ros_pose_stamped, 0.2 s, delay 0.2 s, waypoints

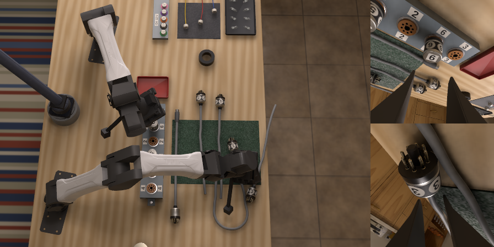R 659 -119 823, 56 37 -74, -82 12 -56, 28. L 288 -13 911, 39 27 -88, -56 83 0, 44. Camera 523 -541 2390, -7 34 -94, 98 19 0
right_pose: {position: {x: 0.6593, y: -0.1188, z: 0.8229}, orientation: {x: -0.657, y: 0.662, z: -0.074, w: 0.352}}
right_gripper: {position: 0.0285}
left_pose: {position: {x: 0.2885, y: -0.0133, z: 0.9112}, orientation: {x: -0.282, y: 0.928, z: 0.073, w: 0.232}}
left_gripper: {position: 0.0442}

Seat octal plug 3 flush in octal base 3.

right_pose: {position: {x: 0.6627, y: -0.1217, z: 0.8206}, orientation: {x: -0.659, y: 0.661, z: -0.067, w: 0.352}}
right_gripper: {position: 0.0000}
left_pose: {position: {x: 0.2885, y: -0.0133, z: 0.9112}, orientation: {x: -0.279, y: 0.930, z: 0.070, w: 0.228}}
